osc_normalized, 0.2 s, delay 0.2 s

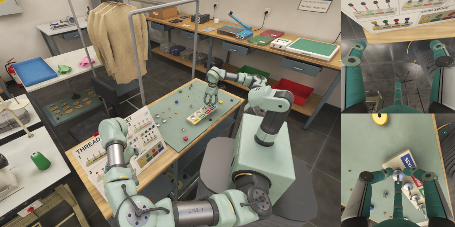R 300 -538 867, 0 0 -100, -9 100 0, 27, tips 0 -21 146, 19 11 146, -18 10 146. L 516 213 1006, 0 0 -100, 0 -100 0, 142, tips 0 82 147, 71 -41 147, -71 -41 147. Base. Camera 181 517 1664, 29 -70 -66, -93 -36 -3

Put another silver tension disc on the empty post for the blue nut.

[-0.003, -0.004, -0.016, 0.000, 0.000, 0.000, 0.84, 0.000, -0.006, 0.003, 0.000, 0.000, 0.000, 0.000, 0.000, 0.000, 0.000, 0.000, 0.000, 0.000, 0.000, 0.000, -1.00, 0.000, 0.000, 0.000, 0.000, 0.000, 0.000, 0.000, 0.000, 0.000, 0.000, 0.000, 0.000]
